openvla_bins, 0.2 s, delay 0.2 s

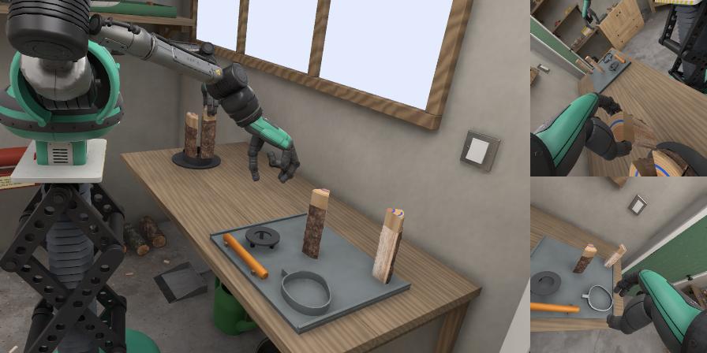R 10 -3 918, -9 93 36, 98 2 20, 42, tips 15 18 125, 24 75 126, 7 75 125, -10 40 66, -21 39 60. L -208 -245 1582, -10 92 38, -40 -38 83, 51, tips 15 -13 124, 24 -78 125, 7 -79 125, -10 -43 56, -22 -42 51. Base. Camera 643, 11 -92 -38

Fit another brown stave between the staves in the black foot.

128 128 128 128 128 128 111 128 128 128 128 128 128 128 128 128 128 128 128 128 128 128 121 125 143 130 127 126 95 128 128 128 128 128 128 128 128 128 128 128 128 128 128 128 128 128 128
